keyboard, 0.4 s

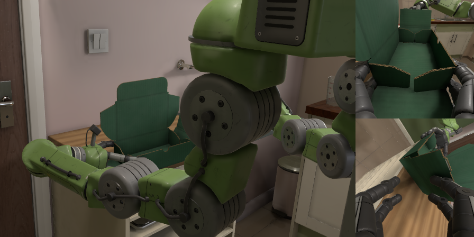R 96 384 1125, -75 53 -41, -62 -77 14, 51, tips 19 -33 146, 18 34 147, -18 33 147, -18 -33 147. L -120 421 976, 77 22 60, 62 1 -79, 122, tips 18 65 148, 18 -73 143, -18 -75 143, -18 65 147. Base. Camera 1327, 1 29 96, 100 -5 0

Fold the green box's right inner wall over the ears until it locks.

R> a16 r8 s2 i12 q11 j3 z2 L> i1 l1 x13 thumb 0 22 -2 index -1 -33 -4 middle -1 -33 -4 ring -1 34 -1
